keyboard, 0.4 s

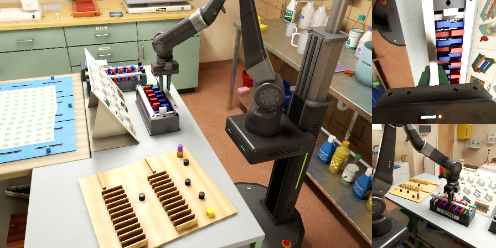R -76 657 1229, 0 100 0, -94 0 -33, 19. Base. Camera 1630, 2 57 82, 100 -3 0

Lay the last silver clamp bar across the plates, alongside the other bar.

> f17 i1 x19
